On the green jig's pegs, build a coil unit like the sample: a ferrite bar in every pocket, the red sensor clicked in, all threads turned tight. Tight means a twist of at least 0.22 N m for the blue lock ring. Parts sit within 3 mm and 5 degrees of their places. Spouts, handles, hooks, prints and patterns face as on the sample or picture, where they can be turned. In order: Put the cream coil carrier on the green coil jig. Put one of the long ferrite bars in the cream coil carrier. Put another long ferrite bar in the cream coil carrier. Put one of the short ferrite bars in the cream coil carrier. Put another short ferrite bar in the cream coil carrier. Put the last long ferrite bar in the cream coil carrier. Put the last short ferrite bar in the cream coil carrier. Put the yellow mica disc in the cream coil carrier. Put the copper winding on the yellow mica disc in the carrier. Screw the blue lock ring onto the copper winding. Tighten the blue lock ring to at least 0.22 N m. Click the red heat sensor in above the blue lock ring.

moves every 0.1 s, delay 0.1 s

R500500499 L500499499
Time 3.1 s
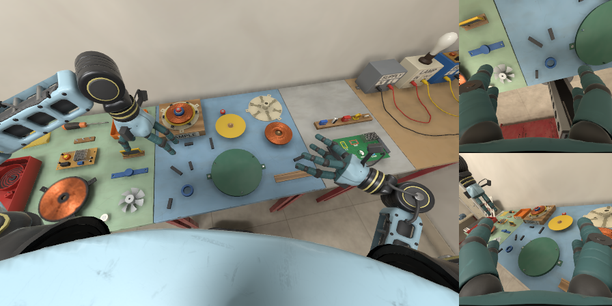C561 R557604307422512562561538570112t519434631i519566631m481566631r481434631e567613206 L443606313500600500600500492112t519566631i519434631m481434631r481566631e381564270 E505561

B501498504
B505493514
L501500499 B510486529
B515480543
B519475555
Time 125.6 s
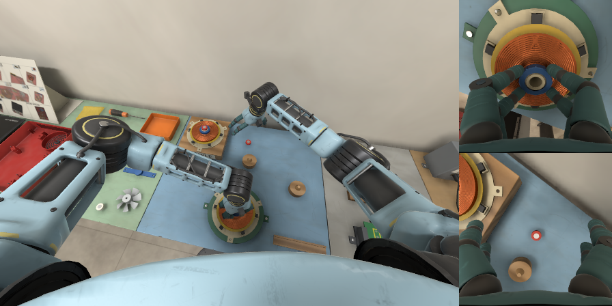C557 R520641376486594531591500541112t519423625i519577625m481576625r481424625e572588296 L506657288500600500595500532031t520523630i519476631m481476630r481524631e437570297 E496557

Li500499500
hold
L499500499500492500500
L499500499500478500500
L499499499500462500500
L499499499500448500500e496510496
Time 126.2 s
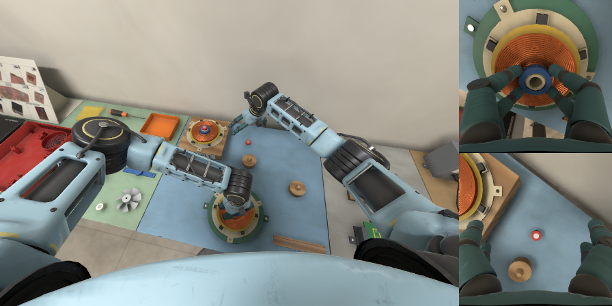C557 R520641376486594531591500541112t519423625i519577625m481576625r481424625e572588296 L506657288500600500586500550034t520525630i519474631m481475630r481526631e436572296 E496557

L499500499500440500500t500501500m500499500r500501500
L500500499500435500500t499501500
L500500499500434501500i500499500m500499500
L500500499500434501500t499501500m500499500r500501500
L499500499500434500500t500502500i500498500m500499500
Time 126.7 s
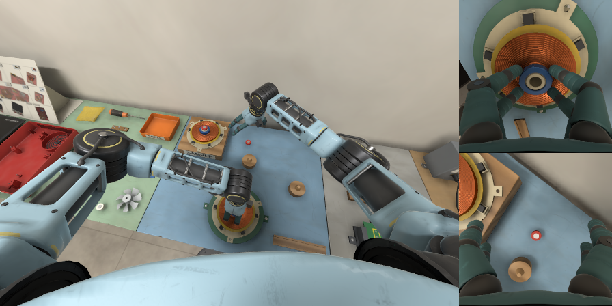C557 R520641376486594531591500541112t519423625i519577625m481576625r481424625e572588296 L506657288500600499524501597036t519526630i519474631m481474631r481527631e434577295 E496557

L499500499501434500500t500502500m500499500
L499499499501434500500t500501501
L500499499500434500500m500499501
L499500499500433500500e496517490
L499500499500433500500r500501500
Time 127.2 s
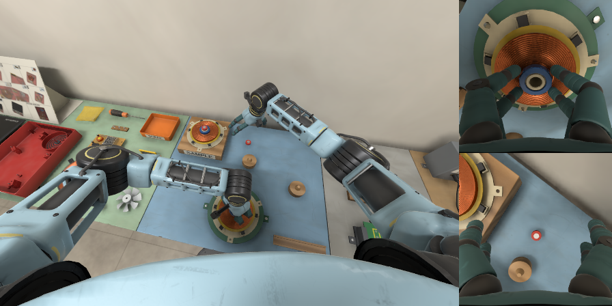C557 R520641376486594531591500541112t519423625i519577625m481576625r481424625e572588296 L506657288500600500428500569039t519528631i519472631m481472631r481527631e431586290 E496557

L500500499500434500500
L500500499500434500500
L500500499500434500500
L499500499501434500500
L499500499501434500500
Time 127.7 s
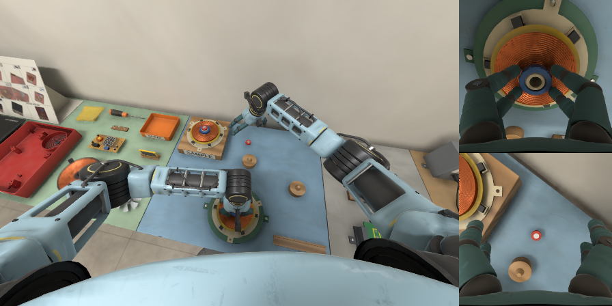C557 R520641376486594531591500541112t519423625i519577625m481576625r481424625e572588296 L506657288500600499400500490039t519528631i519472631m481472631r481528631e430592285 E496557

L499500499500434500500e500518484
L500500499500434500500
L500500499500434500500
L500500499501434500500
L499500499501434500500
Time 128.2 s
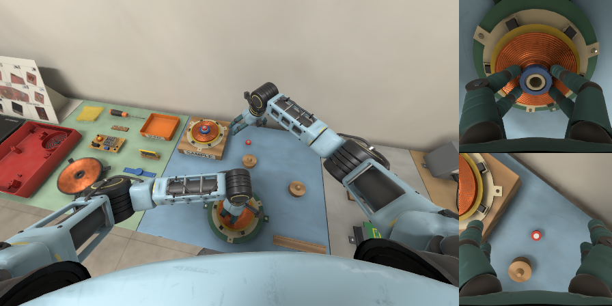C557 R520641376486594531591500541112t519423625i519577625m481576625r481424625e572588296 L506657288500600499450499413039t519528631i519472631m481472631r481528631e430600278 E496557

L499500499501437500500e504517480
L499500499500443500500
L500499499500457500500
L500499499500474500500
hold
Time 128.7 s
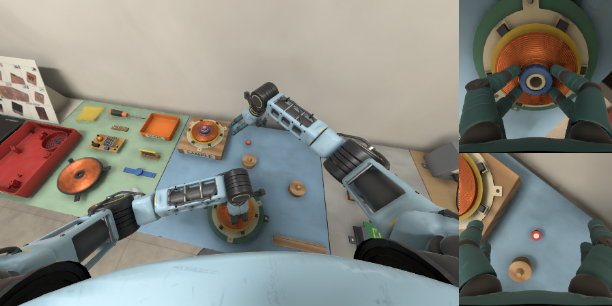C557 R520641376486594531591500541112t519423625i519577625m481576625r481424625e572588296 L506657288500600499528499404039t519528631i519472631m481472631r481528631e432607270 E496557

L500500499
hold
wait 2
Lt500495500i500504501m500506500r500496501
hold
Lt500495500i500504500m500506499r500495500
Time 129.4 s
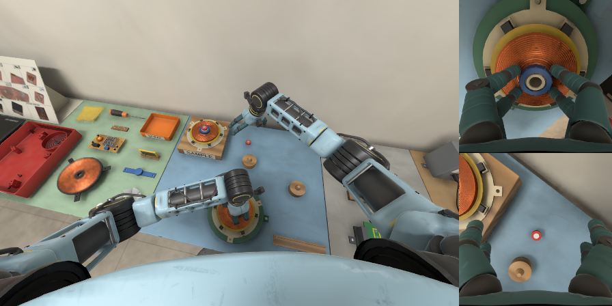C557 R520641376486594531591500541112t519423625i519577625m481576625r481424625e572588296 L506657288500600500533500406037t519526631i519473631m481473631r481527631e432608269 E496557

Lt499500500i500505500m500501500r500494500
Li500505500r500499500
Lt500495498i500506498m500507498r500494498
Lt500487496i500515495m500518494r500483494
Lt500481494i500525490m500527489r500473489
L499499499500503500500t500482493i500526489m500528488r500472488
L499499499500515500500t500483494
L499499499500531500500i500526489r500474489
